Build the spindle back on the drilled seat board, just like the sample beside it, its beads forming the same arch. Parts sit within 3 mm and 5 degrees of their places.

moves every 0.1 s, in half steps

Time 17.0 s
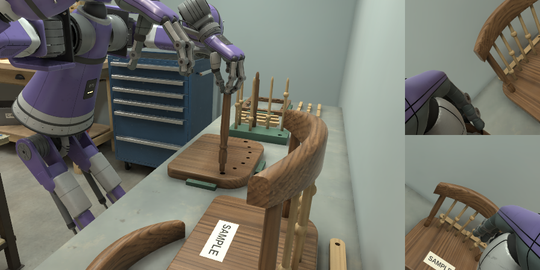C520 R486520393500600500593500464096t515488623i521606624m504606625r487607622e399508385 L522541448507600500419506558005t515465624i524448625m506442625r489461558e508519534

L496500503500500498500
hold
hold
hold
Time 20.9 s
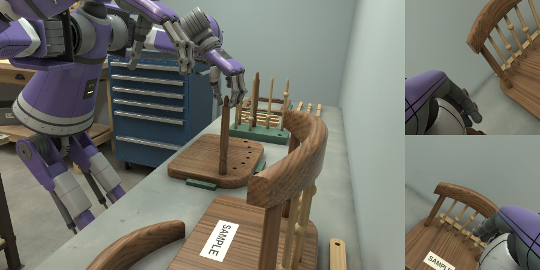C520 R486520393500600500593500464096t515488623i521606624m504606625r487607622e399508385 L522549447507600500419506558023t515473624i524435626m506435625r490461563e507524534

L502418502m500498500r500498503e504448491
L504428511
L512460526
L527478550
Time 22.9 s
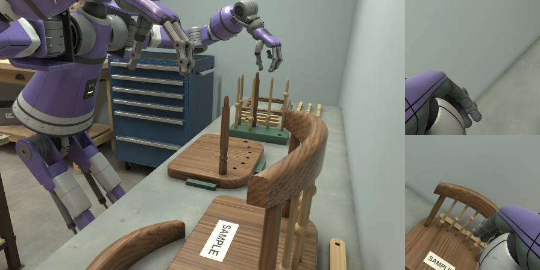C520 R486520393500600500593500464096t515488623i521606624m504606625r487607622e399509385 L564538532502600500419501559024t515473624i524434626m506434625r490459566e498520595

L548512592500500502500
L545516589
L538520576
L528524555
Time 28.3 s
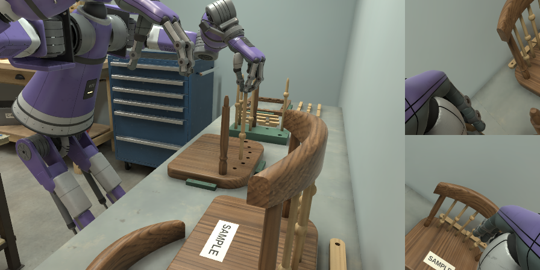C520 R486520393500600500593500464096t515488623i521606624m504606625r487607622e399509385 L536543461500600500419500559000t515464624i524450625m506447625r489458559e510522546

L482506473
L486508482
L491510488
L494508491
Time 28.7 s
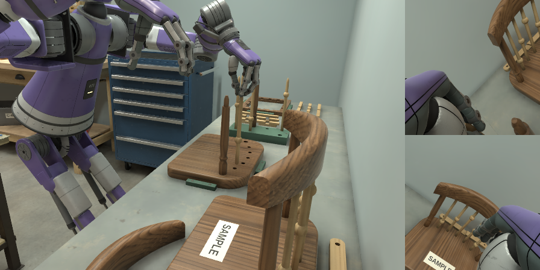C520 R486520393500600500593500464096t515488623i521606624m504606625r487607622e399509385 L533545457500600500419500559000t515464624i524450625m506447625r489458559e509522542

hold
hold
hold
Lt499494498i500502499m500503499r500501499
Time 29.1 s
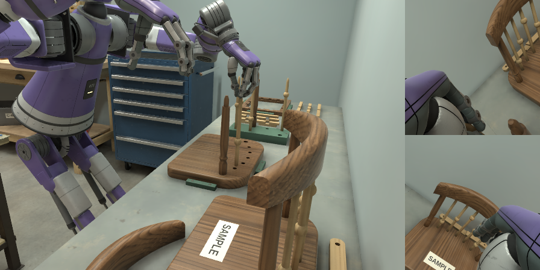C520 R486520393500600500593500464096t515488623i521606624m504606625r487607622e399509385 L532545456500600500419500559000t515464624i524450625m506447625r489458559e509523542

hold
hold
Li499501500r500501499
Li499500500
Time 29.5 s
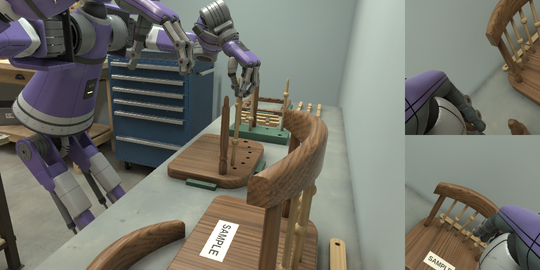C520 R486520393500600500593500464096t515488623i521606624m504606625r487607622e399509385 L532545456500600500419500559000t515463624i524450625m506446626r490459558e509523542

Lt499496499m500503499
hold
hold
hold
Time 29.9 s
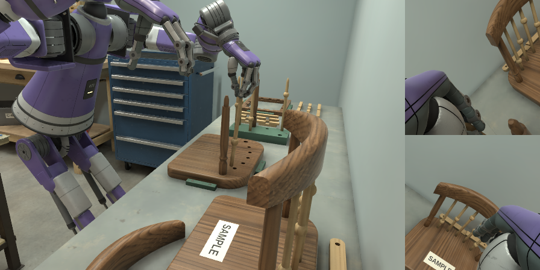C520 R486520393500600500593500464096t515488623i521606624m504606625r487607622e399509385 L532545456500600500419500559000t515463624i523449625m506446626r490460557e509523542

L498500502500500498500
L496502503499500496500
L496502503499500494500
L496502503499500494500
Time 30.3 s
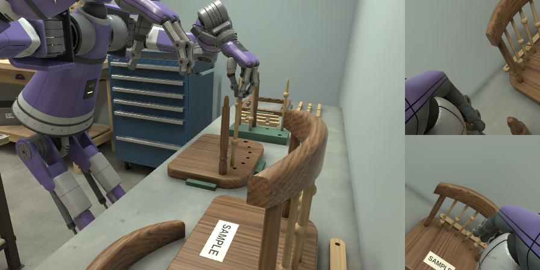C520 R486520393500600500593500464096t515488623i521606624m504606625r487607622e399509385 L532545456503600499419503559000t515463624i523449625m506446626r490460557e509523543

L495500503501500496500
L495500503501500496500e502496508
L496500501499500494500e502496508
L496502503499500494500
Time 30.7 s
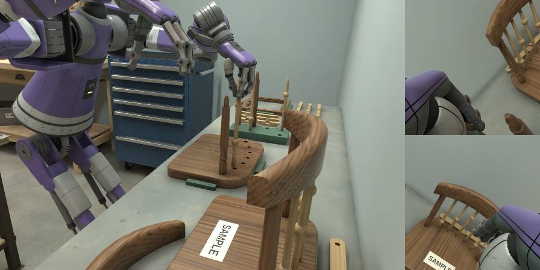C520 R486520393500600500593500464096t515488623i521606624m504606625r487607622e399509385 L531546457507600499419506559000t515463624i523449625m506446626r490460557e509523544

hold
hold
hold
hold
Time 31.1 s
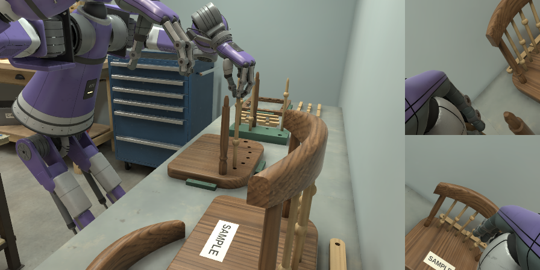C520 R486520393500600500593500464096t515488623i521606624m504606625r487607622e399509385 L531546457508600499420507559000t515463624i523449625m506446626r490460557e509523544

hold
hold
L502502500
L502504500
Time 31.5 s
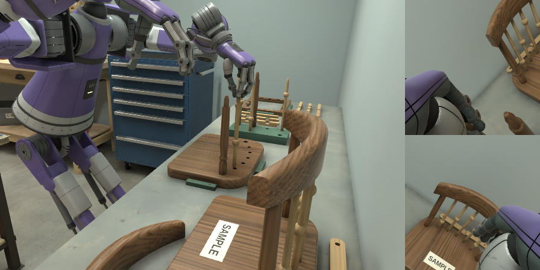C520 R486520393500600500593500464096t515488623i521606624m504606625r487607622e399509385 L531546457508600499420507559000t515463624i523449625m506446626r490460557e509523544

L502506500
L502506500
L502510500
L502514500
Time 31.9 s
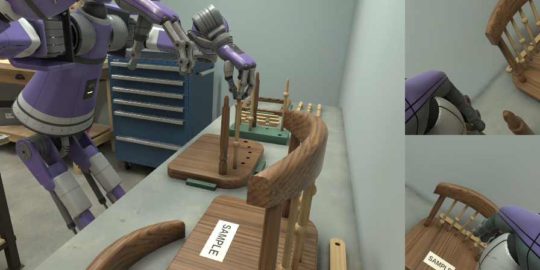C520 R486520393500600500593500464096t515488623i521606624m504606625r487607622e399509385 L531548457508600499420507559000t515463624i523449625m506446626r490460557e509524544

hold
hold
hold
L500506498r500501501
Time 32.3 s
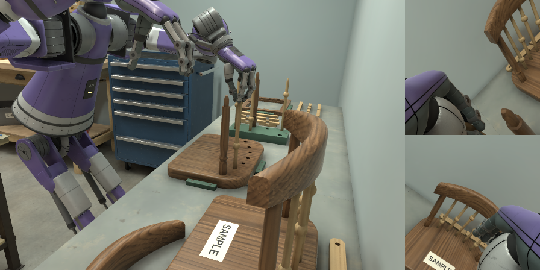C520 R486520393500600500593500464096t515488623i521606624m504606625r487607622e399509385 L531549457508600499420507559000t515463624i523449625m506446626r490460557e509525545

L500514498
L500520498
L500522498r500501501
L500520500m500503499
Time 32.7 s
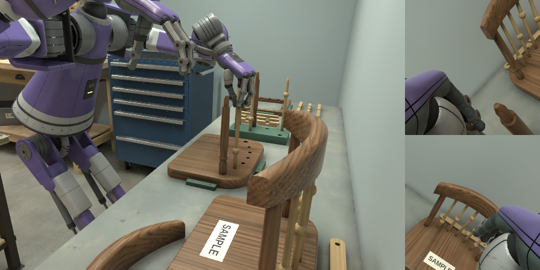C520 R486520393500600500593500464096t515488623i521606624m504606625r487607622e399509385 L531553457508600499419507559000t515463624i523449625m506446626r490461558e509527545

L500514500
hold
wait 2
Lt501503500i500501500m500501500
Lt501502499i500501500m500501500
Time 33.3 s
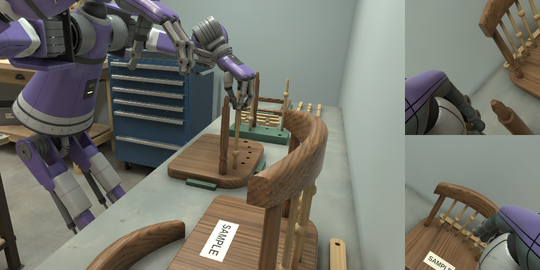C520 R486520393500600500593500464096t515488623i521606624m504606625r487607622e399509385 L531554457508600499420507559001t515463624i524449625m506445627r490462559e509528545

Lt502502499i500500499m500500499
Lt501503499i500499500m500500499
Lt499506500m500499500
Lt498507501m500500501
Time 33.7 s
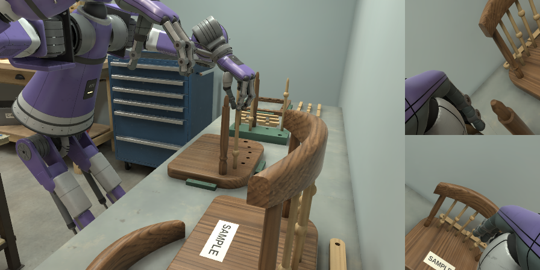C520 R486520393500600500593500464096t515488623i521606624m504606625r487607622e399509385 L531554457508600499420507559006t517467623i524449625m506445626r490462559e509528545

hold
Li500501500m500501500
Lt499502501
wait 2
Lt499501500
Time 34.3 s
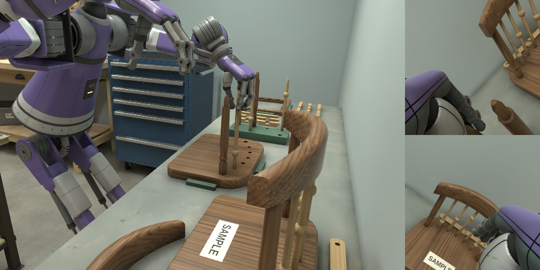C520 R486520393500600500593500464096t515488623i521606624m504606625r487607622e399509385 L531554457508600499420507559011t514474625i524449625m506446627r490462559e509528545

Lt501493500i500491500m500495499r501499506
L502500500t501498500i500489500m500489499
L504490497t501500499i500486500m500489499
L502454498r500499503
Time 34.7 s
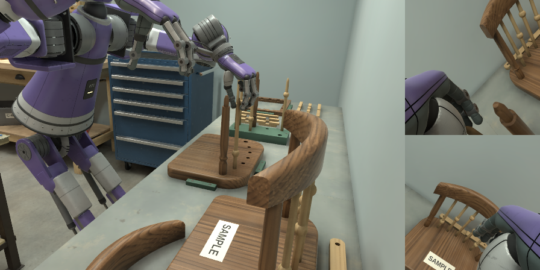C520 R486520393500600500593500464096t515488623i521606624m504606625r487607622e399509385 L532554456508600499419507559018t515471625i524439625m506437625r491461564e509528545

L500420502m500497500
L501426512t500501500i500498500e507456503
L504454528
L508476556500500502500
